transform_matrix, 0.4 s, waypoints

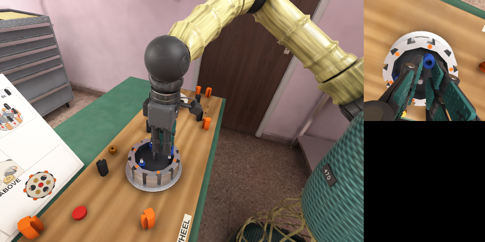R 634 70 121, -1 0 -100, -7 100 0, 16. Camera 518 389 463, 18 -78 -60, -95 -30 10
matrix: -0.998 -0.066 -0.008 0.634 -0.066 0.998 0.002 0.070 0.008 0.002 -1.000 0.121; gripper: 0.016

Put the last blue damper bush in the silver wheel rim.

matrix: -0.998 -0.065 -0.008 0.634 -0.065 0.998 0.002 0.069 0.008 0.002 -1.000 0.118; gripper: 0.000
